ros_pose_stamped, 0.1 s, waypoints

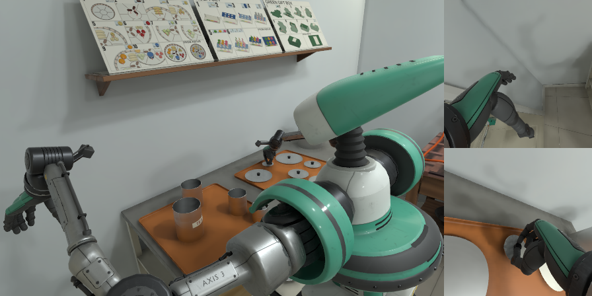R 695 -462 16, 3 -1 -100, 88 -48 3, 3, tips 18 33 106, 18 59 108, 7 44 67, -9 40 59, -21 40 54. L 470 575 292, 1 0 -100, -85 -53 -1, 96, tips 15 21 118, 21 -114 119, 4 -115 120, -12 -115 117, -28 -112 97. Base. Camera -188 558 664, 73 -58 -37, -64 -76 -7
right_pose: {position: {x: 0.6946, y: -0.4623, z: 0.0162}, orientation: {x: 0.860, y: 0.510, z: 0.010, w: 0.011}}
right_gripper: {position: 0.0033}
right_thumb: {thumb_x: 0.0176, thumb_y: 0.0329, thumb_z: 0.1062}
right_index: {index_x: 0.0182, index_y: 0.0587, index_z: 0.1080}
right_middle: {middle_x: 0.0067, middle_y: 0.0437, middle_z: 0.0667}
right_ring: {ring_x: -0.0094, ring_y: 0.0398, ring_z: 0.0591}
right_little: {little_x: -0.0211, little_y: 0.0399, little_z: 0.0538}
left_pose: {position: {x: 0.4698, y: 0.5752, z: 0.2920}, orientation: {x: -0.874, y: 0.486, z: -0.002, w: 0.002}}
left_gripper: {position: 0.0960}
left_thumb: {thumb_x: 0.0148, thumb_y: 0.0212, thumb_z: 0.1185}
left_index: {index_x: 0.0208, index_y: -0.1141, index_z: 0.1194}
left_middle: {middle_x: 0.0039, middle_y: -0.1153, middle_z: 0.1199}
left_ring: {ring_x: -0.0123, ring_y: -0.1151, ring_z: 0.1169}
left_little: {little_x: -0.0278, little_y: -0.1120, little_z: 0.0968}
base: {forward: 0.0000, left: 0.0000, turn_left: 0.000}

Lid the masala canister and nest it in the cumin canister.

right_pose: {position: {x: 0.6793, y: -0.4495, z: 0.0462}, orientation: {x: 0.860, y: 0.510, z: 0.010, w: 0.011}}
right_gripper: {position: 0.0000}
right_thumb: {thumb_x: 0.0182, thumb_y: 0.0372, thumb_z: 0.1033}
right_index: {index_x: 0.0196, index_y: 0.0511, index_z: 0.1049}
right_middle: {middle_x: 0.0067, middle_y: 0.0437, middle_z: 0.0645}
right_ring: {ring_x: -0.0094, ring_y: 0.0409, ring_z: 0.0570}
right_little: {little_x: -0.0208, little_y: 0.0399, little_z: 0.0534}
left_pose: {position: {x: 0.4692, y: 0.5756, z: 0.2924}, orientation: {x: -0.874, y: 0.486, z: -0.001, w: 0.005}}
left_gripper: {position: 0.0958}
left_thumb: {thumb_x: 0.0149, thumb_y: 0.0212, thumb_z: 0.1184}
left_index: {index_x: 0.0208, index_y: -0.1140, index_z: 0.1194}
left_middle: {middle_x: 0.0039, middle_y: -0.1153, middle_z: 0.1204}
left_little: {little_x: -0.0278, little_y: -0.1127, little_z: 0.0964}
base: {forward: 0.0000, left: 0.0004, turn_left: 0.000}
